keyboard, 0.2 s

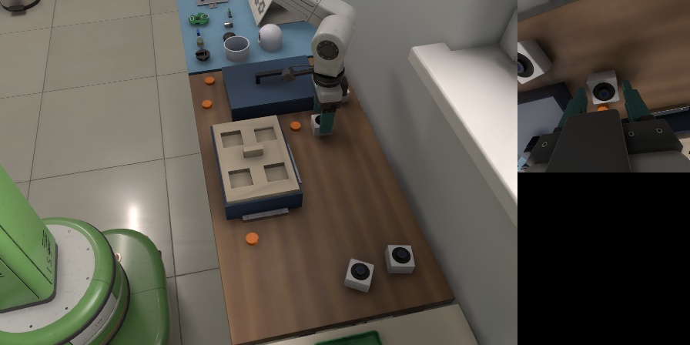R 139 792 793, 0 100 0, 12 0 -99, 60. Base. Camera 832, -2 78 62, 100 2 0

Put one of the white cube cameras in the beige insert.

> f8
